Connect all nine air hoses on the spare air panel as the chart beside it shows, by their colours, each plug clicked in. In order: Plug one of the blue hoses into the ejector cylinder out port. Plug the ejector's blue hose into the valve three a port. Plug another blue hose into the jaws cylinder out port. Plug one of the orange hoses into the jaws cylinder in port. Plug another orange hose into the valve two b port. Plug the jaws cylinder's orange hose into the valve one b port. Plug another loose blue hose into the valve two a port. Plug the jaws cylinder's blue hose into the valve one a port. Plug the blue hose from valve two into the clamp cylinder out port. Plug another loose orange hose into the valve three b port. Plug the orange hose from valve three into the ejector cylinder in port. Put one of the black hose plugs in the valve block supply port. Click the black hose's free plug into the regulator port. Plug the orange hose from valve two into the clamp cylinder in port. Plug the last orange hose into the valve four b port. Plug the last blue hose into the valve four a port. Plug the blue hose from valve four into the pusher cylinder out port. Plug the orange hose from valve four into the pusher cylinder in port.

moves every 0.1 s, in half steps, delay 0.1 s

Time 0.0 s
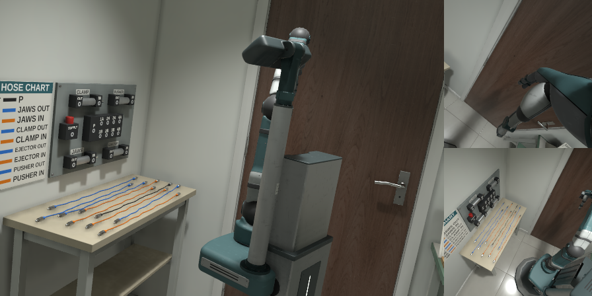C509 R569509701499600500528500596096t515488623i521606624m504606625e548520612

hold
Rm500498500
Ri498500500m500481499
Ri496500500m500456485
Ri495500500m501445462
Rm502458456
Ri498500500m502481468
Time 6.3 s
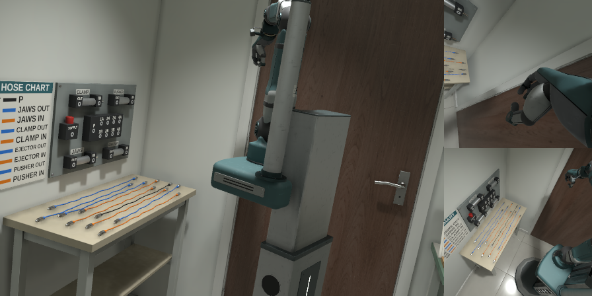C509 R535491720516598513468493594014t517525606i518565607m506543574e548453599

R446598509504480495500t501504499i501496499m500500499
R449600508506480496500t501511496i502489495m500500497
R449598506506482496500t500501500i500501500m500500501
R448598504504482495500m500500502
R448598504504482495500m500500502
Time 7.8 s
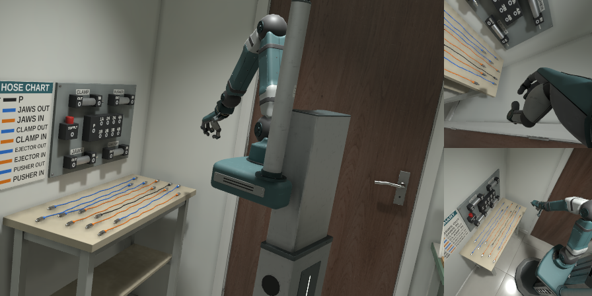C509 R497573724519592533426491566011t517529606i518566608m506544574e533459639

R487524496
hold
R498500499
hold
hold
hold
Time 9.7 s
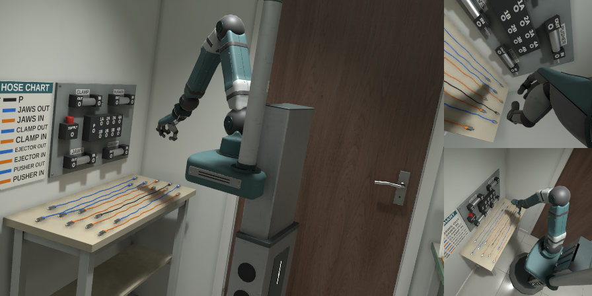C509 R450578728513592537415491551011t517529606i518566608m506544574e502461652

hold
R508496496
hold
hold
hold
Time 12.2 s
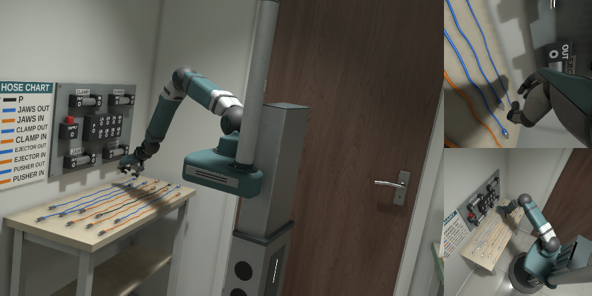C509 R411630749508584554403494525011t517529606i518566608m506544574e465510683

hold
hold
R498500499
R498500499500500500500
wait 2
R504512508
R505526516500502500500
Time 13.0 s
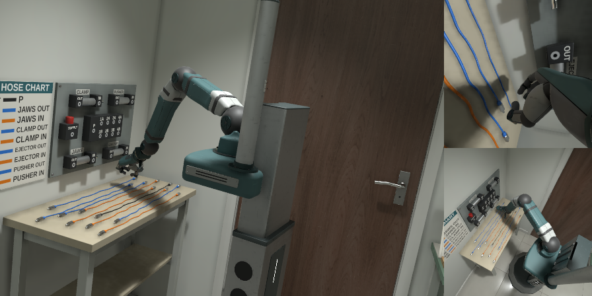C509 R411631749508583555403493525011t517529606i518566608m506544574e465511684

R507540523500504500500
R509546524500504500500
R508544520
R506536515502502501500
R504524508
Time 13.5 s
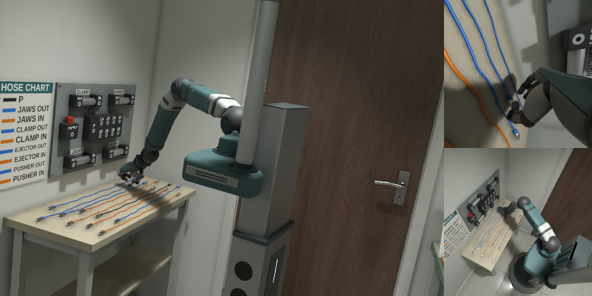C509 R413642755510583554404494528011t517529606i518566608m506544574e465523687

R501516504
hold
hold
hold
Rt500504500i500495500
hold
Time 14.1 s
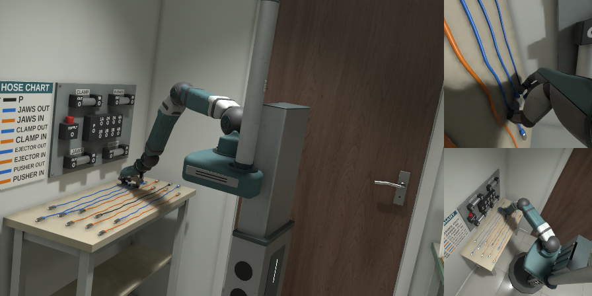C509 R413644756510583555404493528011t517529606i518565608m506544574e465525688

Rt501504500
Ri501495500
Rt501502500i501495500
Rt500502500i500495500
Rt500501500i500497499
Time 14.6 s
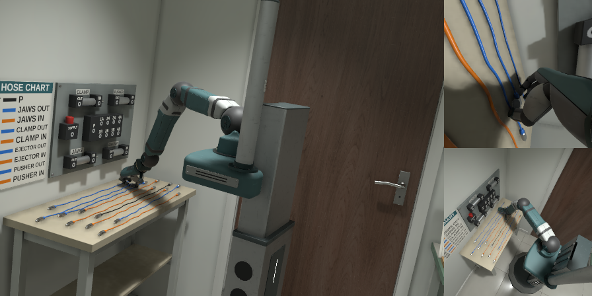C509 R413644756510583555404493528003t517533606i519558608m506544574e465525688

Rt501508496i501492495m500500497
Rt502514493i503486492
Rt502516491i503484490m500500497
Rm500500497
Rt502513494i503487493m500500497
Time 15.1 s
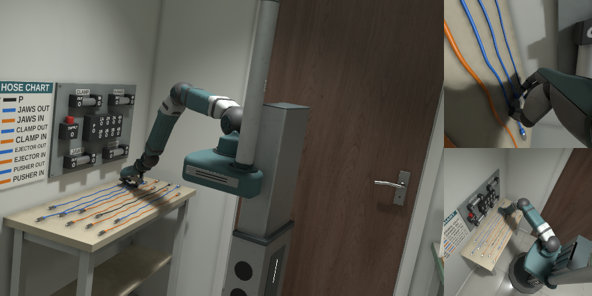C509 R413644756510583555404493528002t517534606i519558608m506544571e465525688

Rt501510495i501489494m500500497
Rt502509496i502490495m500500497
Rt501508496i502491495m500500497
Rm499496501
hold
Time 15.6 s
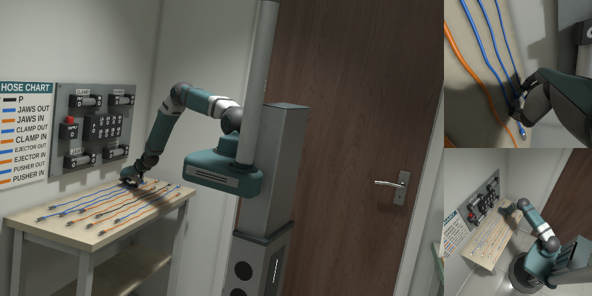C509 R413644756510583555404493528002t517534607i519557609m506543567e465525688

hold
Rm500497503
Rm500497503
Rm500497503
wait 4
R509494497
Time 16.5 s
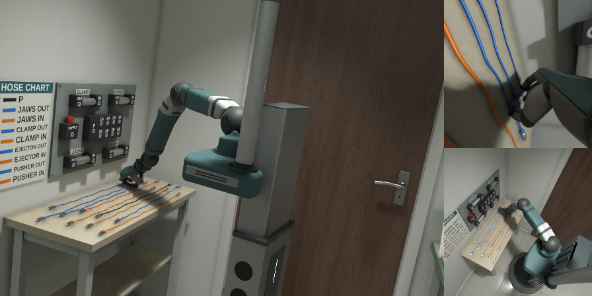C509 R413644756510583555404493528000t517534607i519557609m506536572e465525688

R517484493501500498500
R518478491503496492500
R513478492504490487500
R512478489505484479500
R513476487506478475500
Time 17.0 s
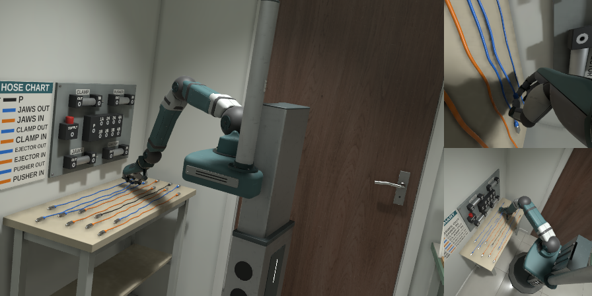C509 R417639753514580558402502521000t517534607i519557609m506536572e466517687

R511474487506476475500
R506474487506476475500
R504474487506476475500
R503474486506474477500
R499476483506474477500
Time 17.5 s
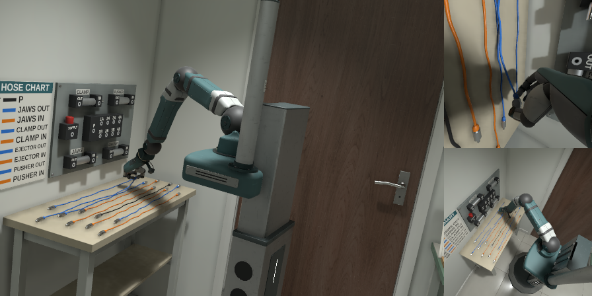C509 R419632750517572567403525498000t517534607i519557609m506536572e467509684

R497474484506474477500
R494474485505474479500
R494476485505472479500
R492478487505472479500
R490478486505472479500
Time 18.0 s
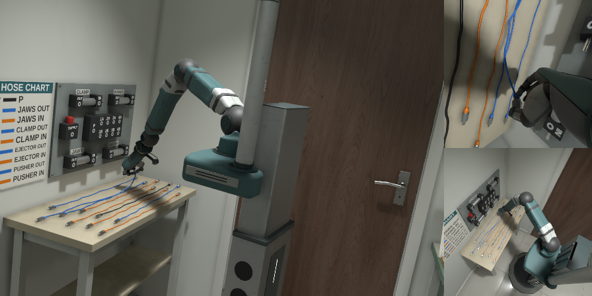C509 R418625746513565575414545476000t517534607i519557609m506536572e467502680

R488478485504472480500
R488478485504472480500
R488478485504470480500
R488480485504470480500
R487482487504470482500
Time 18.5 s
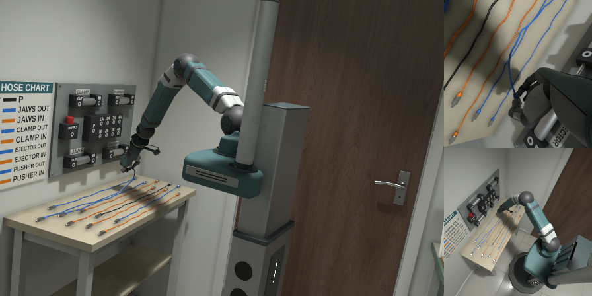C509 R414619742503560580434561457000t517534607i519557609m506536572e466497676

R485480487504470482500
R485480487504470482500
R485480487504470482500
R485480487504468482500
R485482487504468482500
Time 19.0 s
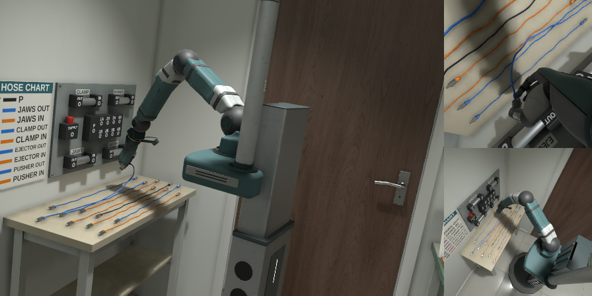C509 R409613738488557581461573444000t517534607i519557609m506536572e465494673

R485484487503470484500
R487484487503474486500
R490482486501480490500
R494484485500488494500
R497492489
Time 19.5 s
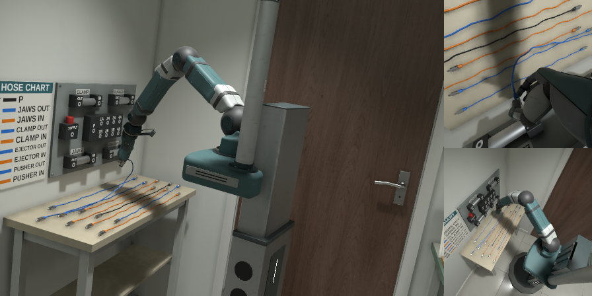C509 R406609734477557579482577439000t517534607i519557609m506536572e465491670

R499498496
R500500500500500500500
hold
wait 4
R491500503503496503500
R481502506508494507500
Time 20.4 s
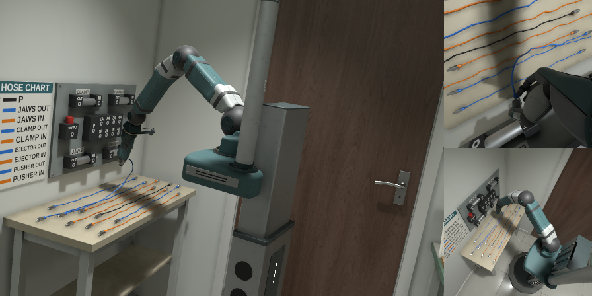C509 R405608734476557579482577439000t517534607i519557609m506536572e465491670

R476504509510492508500
R473506510510492508500
R476504509506494506500
R482500504503498503500
R487500502
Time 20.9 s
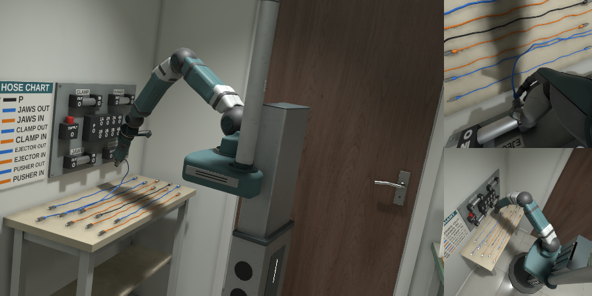C509 R399609736469549581481580444000t517534607i519557609m506536572e463494670

R491500501
R493500502
R495500503
R495498503
R496498501
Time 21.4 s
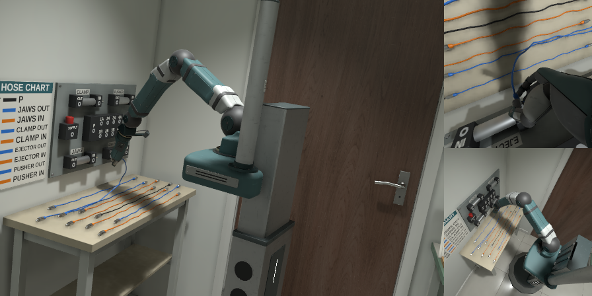C509 R397609737468549581481580444000t517534607i519557609m506536572e462496670

R496498501
hold
hold
hold
R497498501t500504498i500495497m501507502
Rt501510496i501491495m501506500
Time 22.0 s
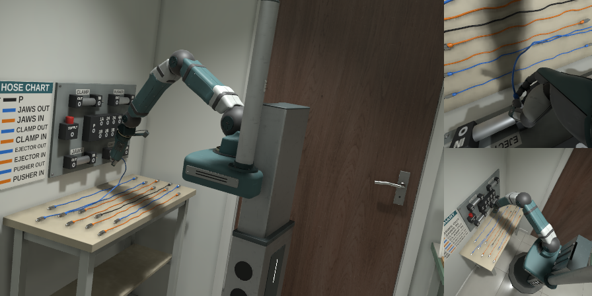C509 R396609737468549581481580444000t518534607i518558609m506538573e462496670

R493498502500500500500t502515492i503486491m500503499
R490498505t502519489i504482488m500500497
R487498506t502521487i504480486m500500497
R485498506t502522487m500500497
Ri504480486m500500497
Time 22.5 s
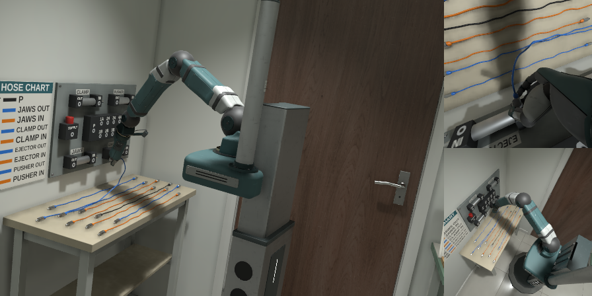C509 R395609737468550581481580443001t519534607i519558608m506542570e461497671

Rm500500497
R497500503m500500497
R501500503
Rm500501498
hold
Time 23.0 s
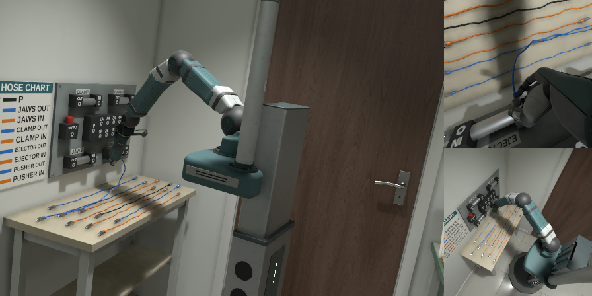C509 R395609737468549581481580444001t519534607i519558609m506542565e461497670

hold
Rt501511494i502488494
R500500500t501500500i500499500m500499501
Rt500498500i500502500
Rt500495501i499504500
hold
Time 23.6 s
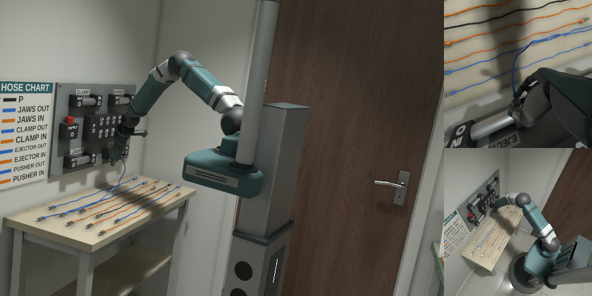C509 R395609737468549581481580444003t519533607i519559609m506542566e461496670

Rt500498500
Rt500501499i500502499m500501502
Rt499501499m500501505
Rt499501499m500501506
Ri499500500m500501506
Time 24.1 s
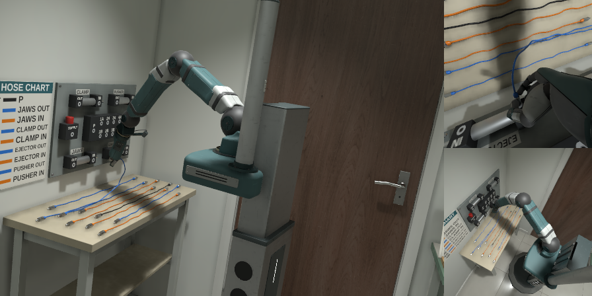C509 R395609737468549581481580444007t518531607i518563608m506542570e461497670

R503500499
R507502498
R511502497
R511502497
R507500498
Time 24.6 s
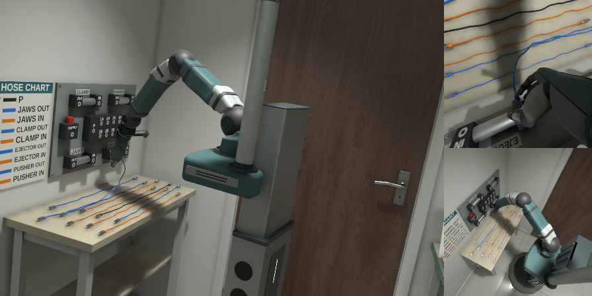C509 R397610737468549581481580444007t518531606i518563608m506543574e462496670

R504500499
R503500499
hold
hold
Rt500505500i501495500
hold
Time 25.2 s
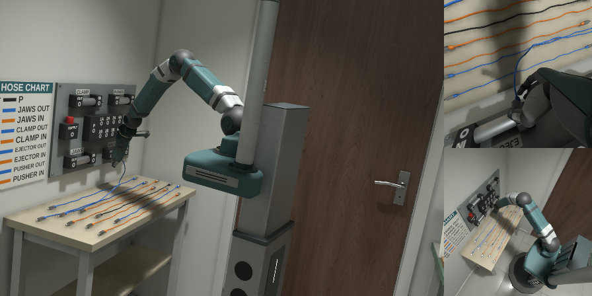C509 R397610737469549581481580444006t518532606i518562608m506543574e462495670

Ri501495500
Rt500499500i501495500
Rt500498499i500498499
Rt500502498i500496497m500500499
Rt501508496i501493495m500500497
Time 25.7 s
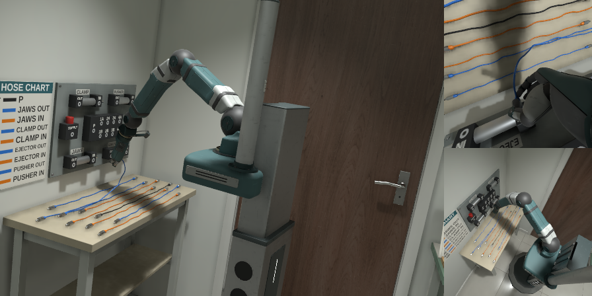C509 R397610736469549581481580444002t518533606i519557608m506543574e462495670

Rt501509496
R500500500t501509496i502491496m500500497
Rt501509496m500500497
Rm500500497
Rt500510495m500500497
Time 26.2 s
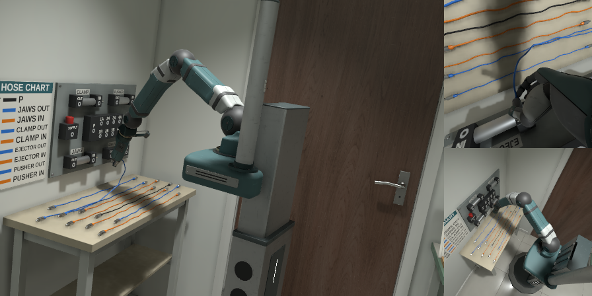C509 R397610736469549581481580444000t518535606i520556608m507543569e462495670

R497498501
R495498503m500500497
R493498502
R492496504
R492496504m500501498
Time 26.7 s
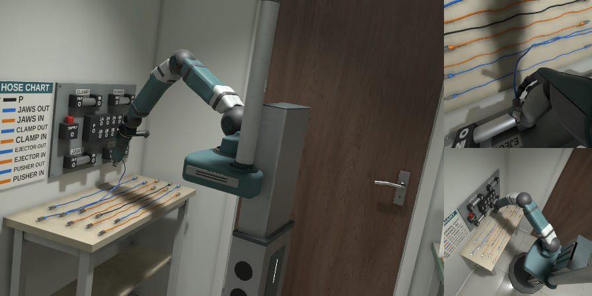C509 R397609736469550581481580444000t519535606i520556608m507543565e462495670

R492498504
hold
hold
R492498506t500514493i501487492m500501500
R487498506t501517491i502484490
R485498508t501517490i502484489m500501499
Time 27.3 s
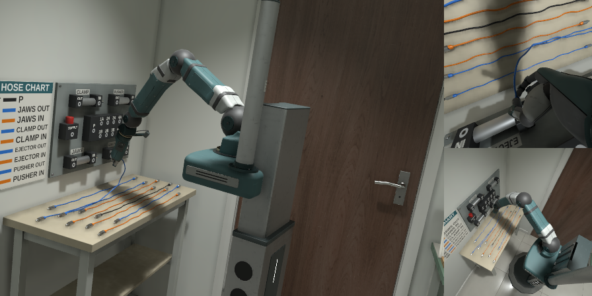C509 R397609737469550581481580443000t519535606i520556608m507545563e462496670

R484498509
R482496509
R482494511
R484496509
R489496509
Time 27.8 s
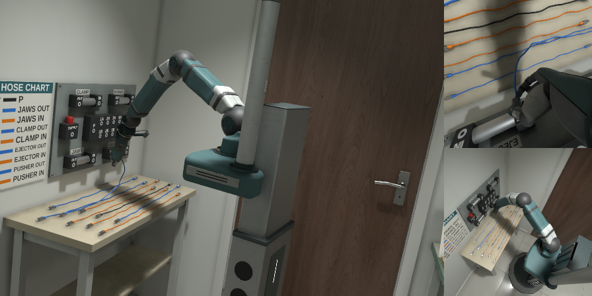C509 R396610736469550581481580443000t520535606i519556607m507545562e462496670

hold
hold
R489494509
hold
R486494510
R482492511
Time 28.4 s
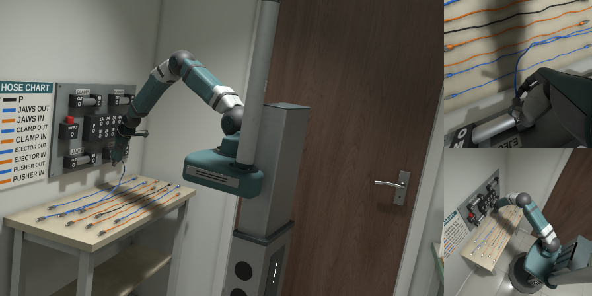C509 R396610736469550581482580443000t520535606i519556607m507545562e462496670

R478490514
R475488517
hold
hold
R482494511
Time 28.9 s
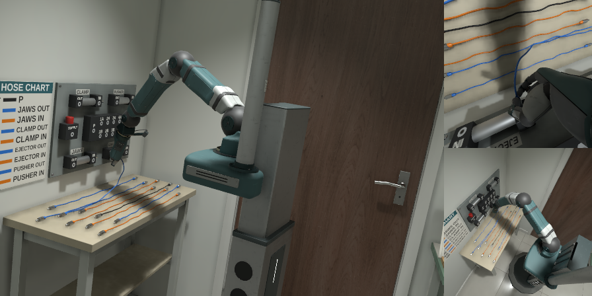C509 R396609737469550580482580443000t520536606i519556607m507545562e461497671

R481496513
R483496513
R484496511
R482496509
R481496506
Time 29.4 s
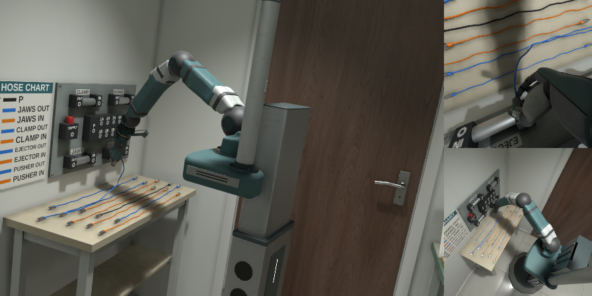C509 R396610737469550581482580443000t520535605i519556607m507545562e461497671

R479494506
R481490506
R483490507
R486494510
R489494509
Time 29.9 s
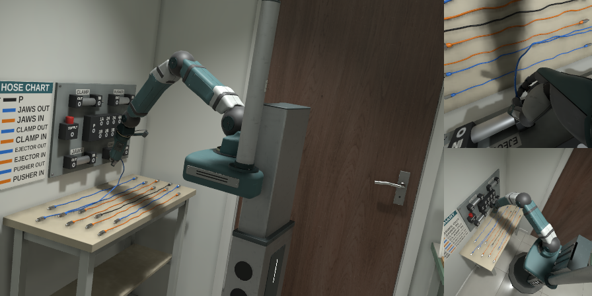C509 R396610737469550581482580443000t520535605i519556607m507545562e461497671

R491494508
hold
R492496506
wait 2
R499496504t500515492i503486492
R506496500t499513493i502487493
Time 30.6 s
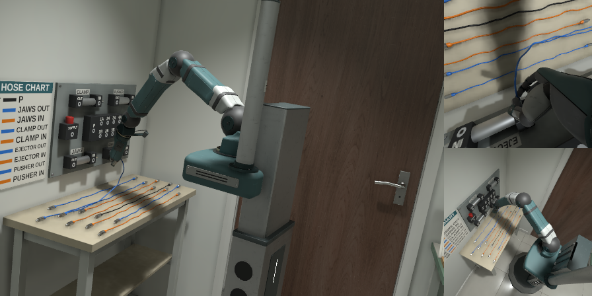C509 R396610737468550581481580443000t520535606i519556607m507545562e462496670

R506496500t500512494i503488494
R506498502t500511494
R506498502i503489493
Rt501510494
Ri502489493
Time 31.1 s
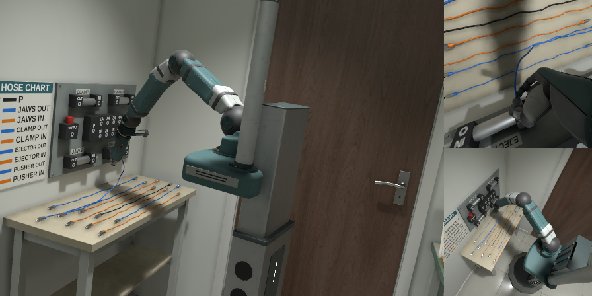C509 R396609737468549581481581444000t518536606i518556608m507545562e462496671

Rt501507496i502492495
Rt500503499i500497499
Rt500499500i500501500
R501498496t500497500i499503500
Rt500494500i499505499
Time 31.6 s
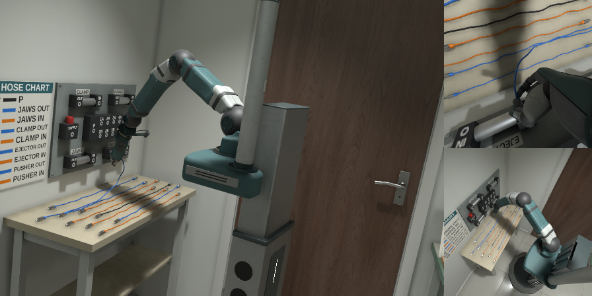C509 R397609737469549581481580444001t518535606i518557609m507545562e462495671

R498500499t500492500i499510499m500499505
Rt500495500i499507499m500498507
Rm500499508
Rm500500506
Rm500500505
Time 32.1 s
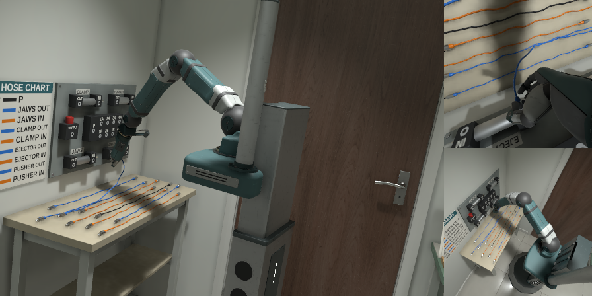C509 R397609737469549581481580444012t518528606i517566608m507544570e462495670

hold
R506494489500498500500
R510486476
R513484460500496500500
R516486446500494500500
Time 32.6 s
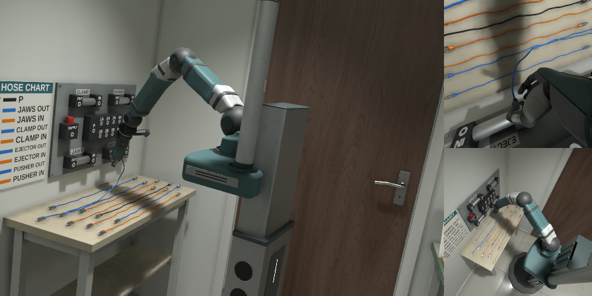C509 R398607733467549581482580444012t518528606i517566608m507543574e463491668

R521490425497498501500
R523494406494502504500
R522498398489510507500
R519500394485518508500
R519500393482520509500
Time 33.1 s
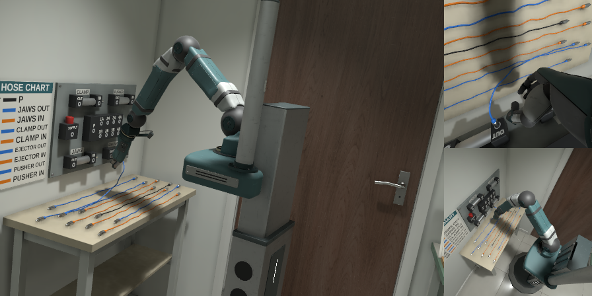C509 R404605710468552579476576440012t518528606i517566608m507543574e466481657

R519500393482520509500
R519500393480520508500
R517500392480520508500
R518502390480518508500
R517502392481516506500
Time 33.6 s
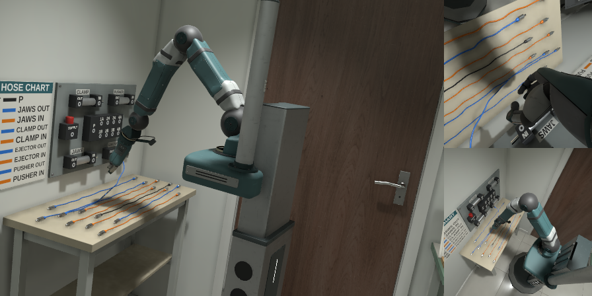C509 R410606681477563574458562434012t518528606i517566608m507543574e467473644

R518502390480516504500
R518502390480516504500
R518504390480514504500
R518502390480512504500
R518502390480512502500
